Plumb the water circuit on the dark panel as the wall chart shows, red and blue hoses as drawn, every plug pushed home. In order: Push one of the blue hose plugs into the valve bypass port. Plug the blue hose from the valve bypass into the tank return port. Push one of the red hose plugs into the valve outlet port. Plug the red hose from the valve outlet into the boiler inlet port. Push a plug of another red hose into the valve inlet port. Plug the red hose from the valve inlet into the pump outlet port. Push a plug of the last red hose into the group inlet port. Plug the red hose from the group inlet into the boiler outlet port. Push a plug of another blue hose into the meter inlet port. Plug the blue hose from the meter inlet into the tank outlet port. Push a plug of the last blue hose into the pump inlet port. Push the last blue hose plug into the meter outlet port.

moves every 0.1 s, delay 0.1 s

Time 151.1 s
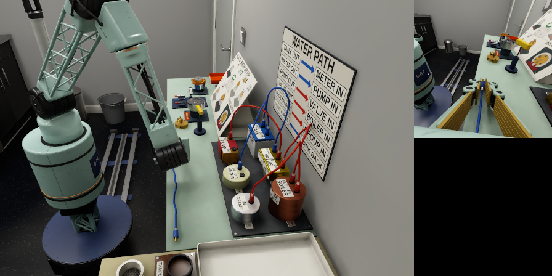C533 R464668492490550586599500512014e430520452

R500497500
R500494500
R501489500499500499500
R502485500499499497500
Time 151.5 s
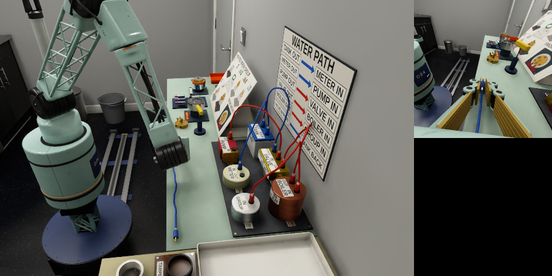C533 R464666492490550586599500512013e429519452

R504482499498498494500
R508483499496497491500
R511485498494496488500
R513487498493496485500
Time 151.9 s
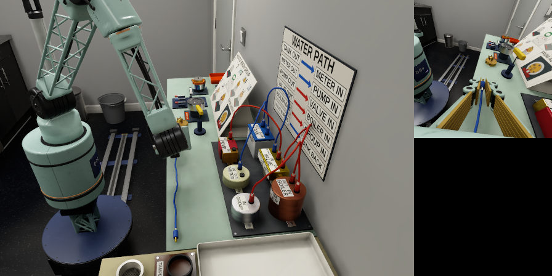C533 R466659491492555583598490516013e424512457

R513489497492496484500
R514490496492495484500
R515490496491494484500
R515490495491494484500
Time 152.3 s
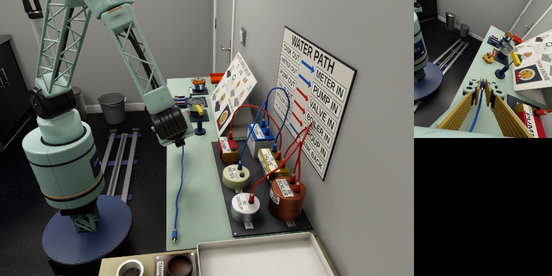C533 R472654490500565576592470526013e417503465

R515490495491494484500
R516490495491494484500
R516490495490494484500
R516491494490493485500
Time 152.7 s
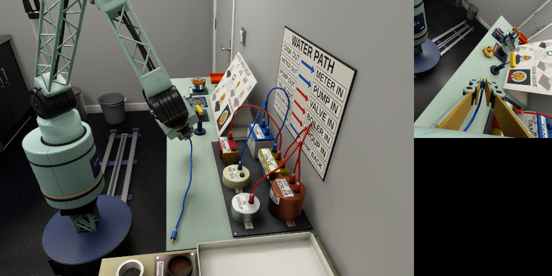C533 R479650488509574567580454539013e411496472

R516491494490493485500
R517491493490493486500
R516490493489492486500
R517491493489492486500
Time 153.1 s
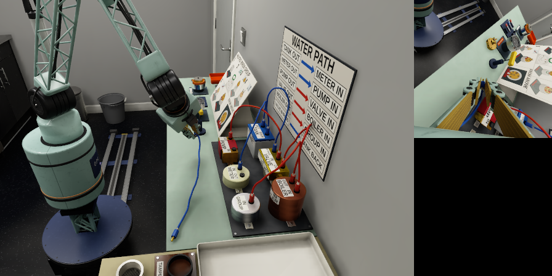C533 R486646485518580557563446555013e405491478

R518491494489492486500
R518492493489492486500
R518492492488491487500
R518492492488491488500
